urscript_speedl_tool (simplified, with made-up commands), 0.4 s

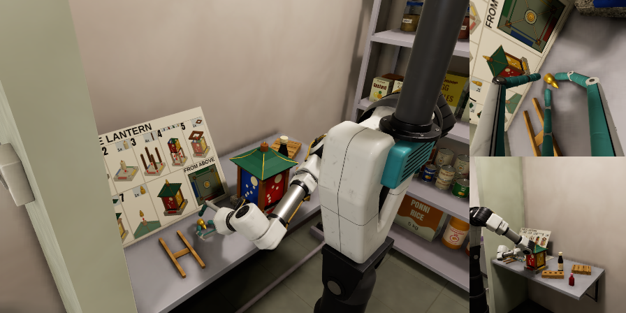R -102 777 884, -51 57 64, 36 82 -45, 36, tips 0 -24 199, 21 12 200, -21 12 200. Base. Camera 808, 0 50 86, 100 -1 0

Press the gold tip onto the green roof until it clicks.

speedl(in_tool([0.000, 0.014, 0.019, 0.00, 0.00, 0.00]), a=5)
rq_move(218)
set_thumb([0.000, 0.013, 0.000])
set_index([-0.012, -0.005, 0.000])
set_middle([0.013, -0.008, 0.000])
set_base([0.000, 0.000, 0.000])
